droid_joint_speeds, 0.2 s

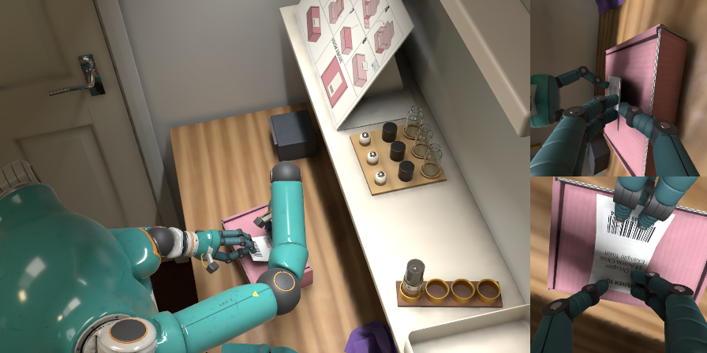R joints 78 21 -61 65 74 -93 -37, 502 -16 86, -10 0 -99, -5 100 0, 29, tips 0 -22 144, 12 24 146, -12 24 144. L joints 15 14 -44 126 -17 -68 38, 412 2 103, 81 -31 -51, -50 11 -86, 0, tips 0 7 145, 12 -7 147, -12 -7 146. Torso joints 481. Base. Camera -24 -851 1595, 32 53 -79, 82 -57 -6

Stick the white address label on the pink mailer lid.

[0.00, 0.00, 0.00, 0.01, 0.00, 0.00, 0.00, 0.72, 0.000, 0.000, 0.000, 0.000, 0.000, 0.000, 0.000, 0.000, 0.000, 0.34, -0.20, 0.25, -0.04, 0.61, -0.79, -0.21, 1.00, 0.000, 0.006, 0.001, 0.000, 0.001, -0.004, 0.000, 0.002, -0.003, 0.000, 0.000, 0.000, 0.00]
